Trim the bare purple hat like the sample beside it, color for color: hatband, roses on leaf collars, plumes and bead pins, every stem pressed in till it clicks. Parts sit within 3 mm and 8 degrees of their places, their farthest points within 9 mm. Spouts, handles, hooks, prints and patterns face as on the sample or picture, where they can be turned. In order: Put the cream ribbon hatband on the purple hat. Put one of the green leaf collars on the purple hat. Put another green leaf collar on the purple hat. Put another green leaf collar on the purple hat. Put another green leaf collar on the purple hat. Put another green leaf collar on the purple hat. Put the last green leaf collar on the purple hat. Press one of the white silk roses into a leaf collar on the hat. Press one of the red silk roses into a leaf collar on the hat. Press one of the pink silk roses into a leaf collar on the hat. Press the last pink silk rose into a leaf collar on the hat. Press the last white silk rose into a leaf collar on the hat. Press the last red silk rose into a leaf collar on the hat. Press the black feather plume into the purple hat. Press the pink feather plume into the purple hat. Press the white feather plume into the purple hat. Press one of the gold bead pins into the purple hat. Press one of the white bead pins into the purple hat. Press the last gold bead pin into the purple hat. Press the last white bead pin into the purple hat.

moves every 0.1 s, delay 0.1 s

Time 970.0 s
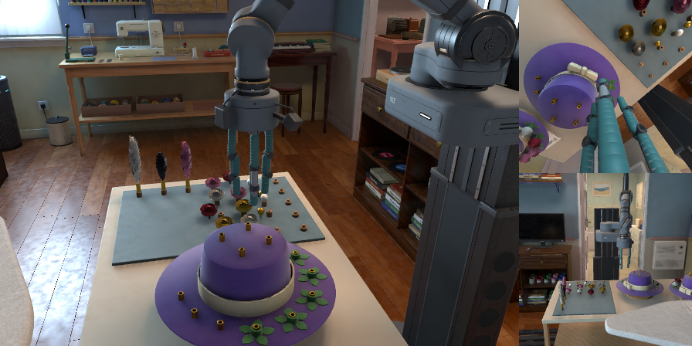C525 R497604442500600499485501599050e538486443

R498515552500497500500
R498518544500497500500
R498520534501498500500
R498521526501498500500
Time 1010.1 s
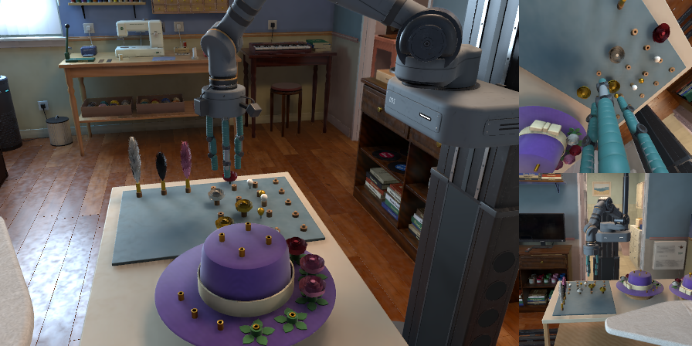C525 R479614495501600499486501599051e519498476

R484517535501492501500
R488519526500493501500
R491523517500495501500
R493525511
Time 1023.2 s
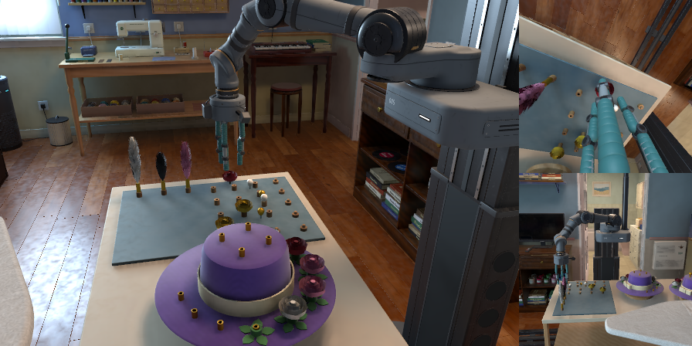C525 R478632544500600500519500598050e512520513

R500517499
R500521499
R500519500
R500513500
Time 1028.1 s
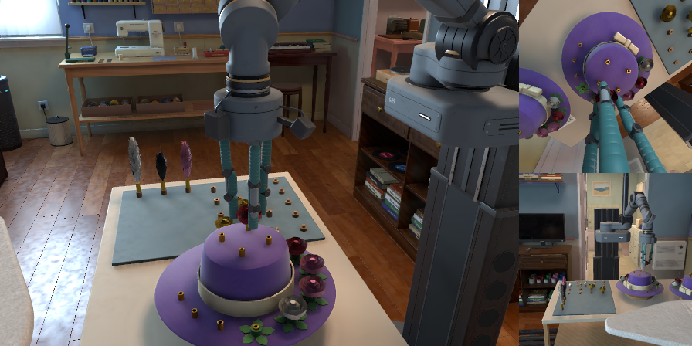C525 R498595398501600501474500596037e543489419

R503517467499497500500
R502522478
R502526484499499501500
R501528488
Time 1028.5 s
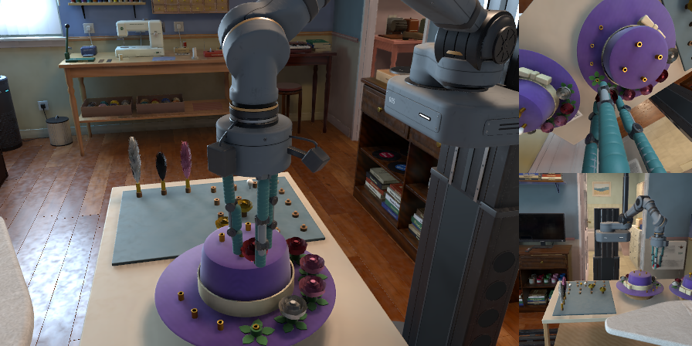C525 R500601383501600501469499595037e542496409

R500529491499499500500
R500530496499499500500
R500529498
R500522499
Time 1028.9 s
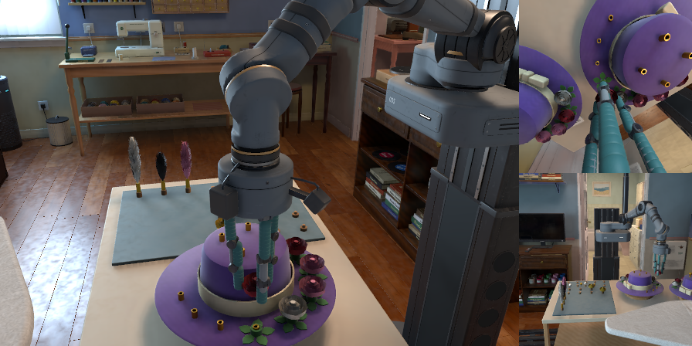C525 R501614379501600501468500595037e540505405

R500514500
R500507501
hold
R500500500
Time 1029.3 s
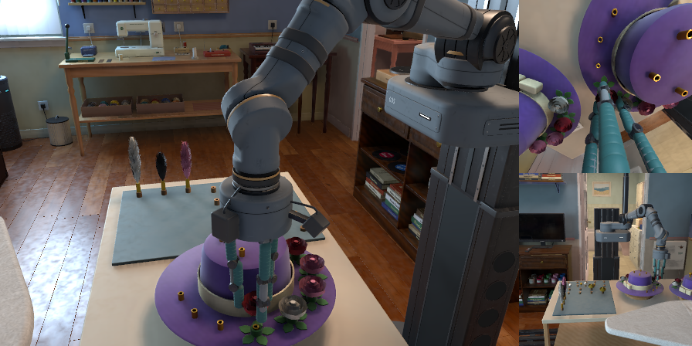C525 R501621379501600500468500595037e538509405

hold
hold
R500504500
R500509500
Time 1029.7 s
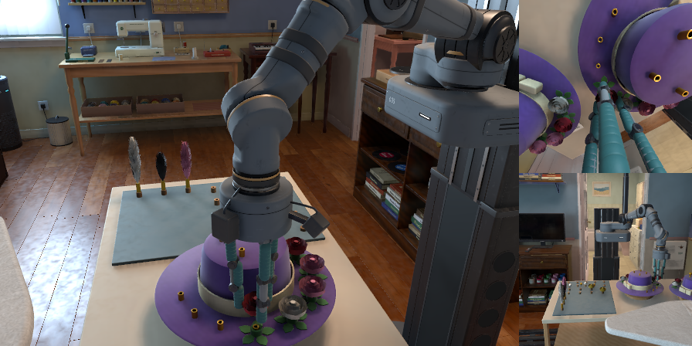C525 R501621379501600500468500595037e538509404

R500510499
R499509499
R500508500
R500508500e502509500
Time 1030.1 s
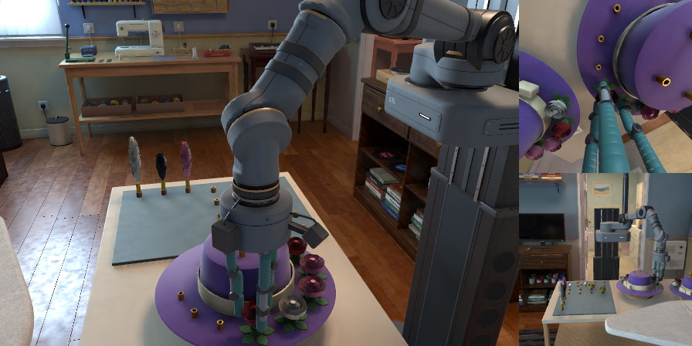C525 R501626379501600500468500595037e537512404

R500508500e500509499
R501508500e500508499
R500508500e499506499
R500509500
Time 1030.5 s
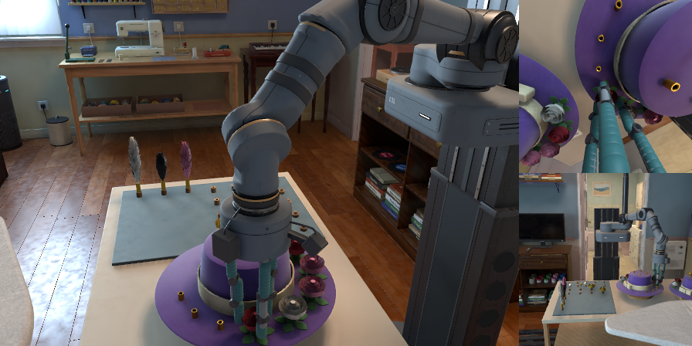C525 R501629379501600500468500595037e537516404

R500511500
R500514500
hold
hold
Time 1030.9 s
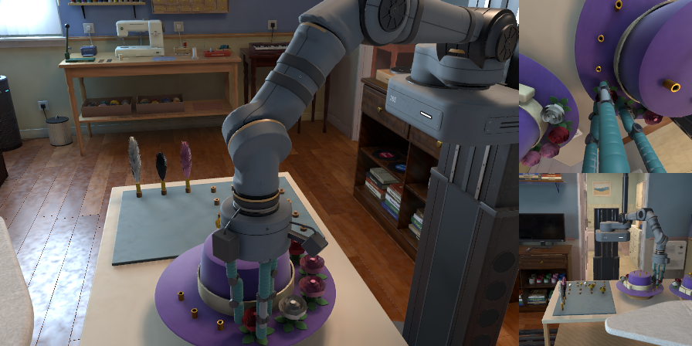C525 R501629379500600500468500595037e537516403

R500507500
R500501500500500500513
R500500500
hold
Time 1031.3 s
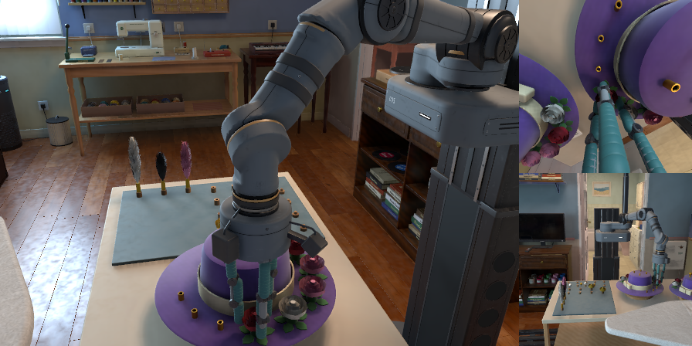C525 R501629379501600500468500595039e537516404

hold
hold
hold
hold
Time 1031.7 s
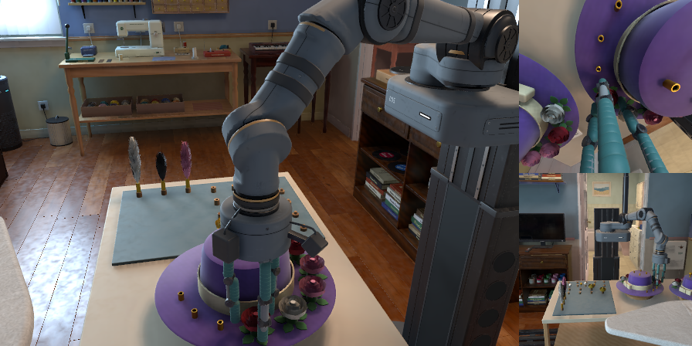C525 R501629379500600500468500595050e537515404

hold
R500494500
R500487500
R500475501
R499465504
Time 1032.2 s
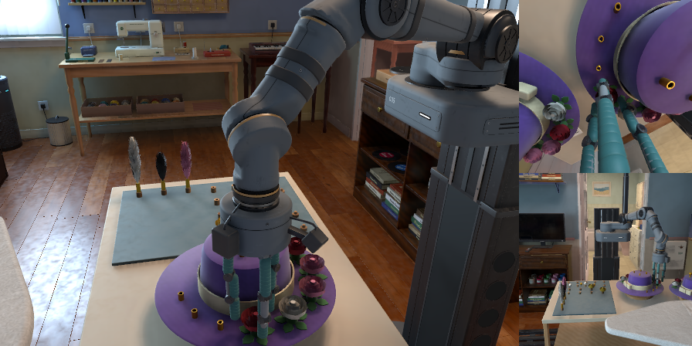C525 R501626379500600500468500595050e538513404

R496455510
R493449517502500500492
R487453529503499500500
R482463540503499500500
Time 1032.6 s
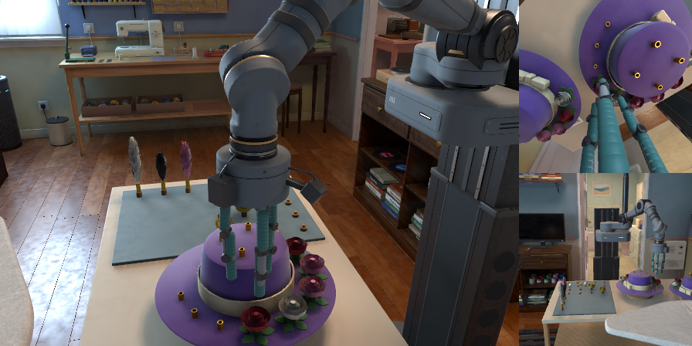C525 R499607383500600500468500595049e540499408

R477477549503499500500e492484527
R475488553504499501500e489493525
R475497555504500501500
R475503555504500501500
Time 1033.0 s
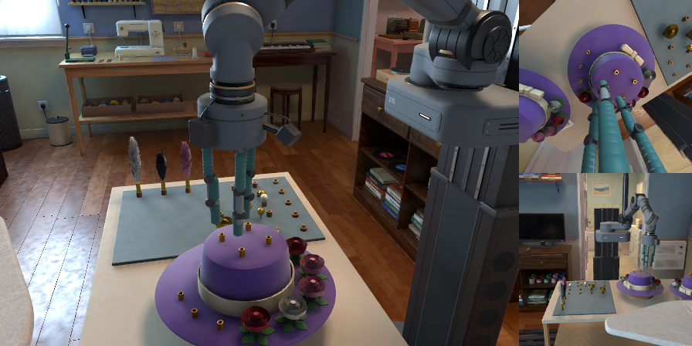C525 R490596402498600504466495594042e538491420

R474505556504499501500
R474505555504499501500
R475504555504499502500
R475504555504499502500
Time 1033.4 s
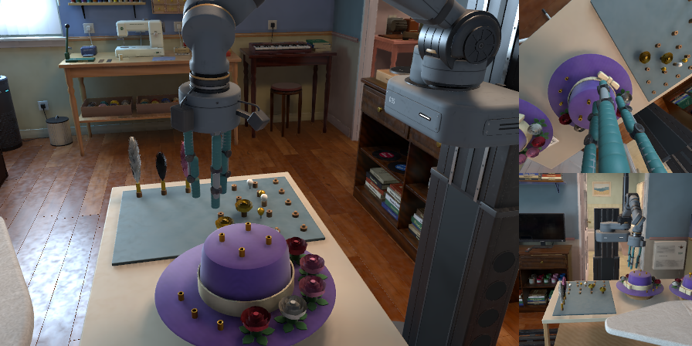C525 R478597427497600509465490593042e529491431

R475504554504500502500
R474504554504500502500e484511525
R474504555504499501500
R475504555504499501500
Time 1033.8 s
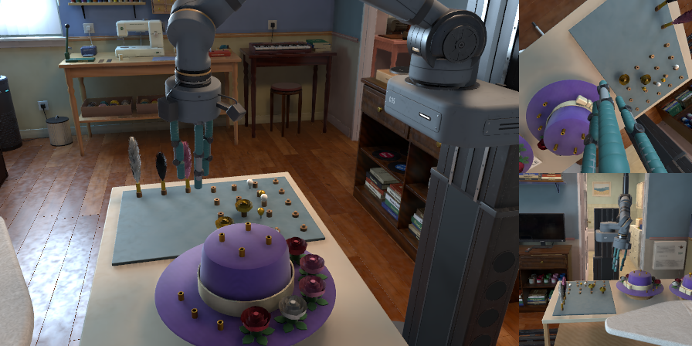C525 R467599451494599515465484592042e521494443

R475505555504499502500
R475504554504499502500
R475503554504499502500
R474504555504499502500
